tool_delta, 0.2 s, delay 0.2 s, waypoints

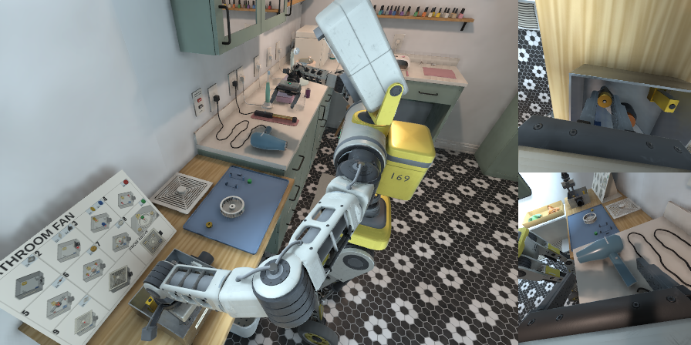R 117 533 1193, -44 57 -69, -85 0 53, 110. L -211 723 251, 0 100 0, -86 0 50, 24. Base. Camera 773, 0 64 76, 100 0 0

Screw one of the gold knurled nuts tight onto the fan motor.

R500501500500501500500 L500500502500500602494 B500500500
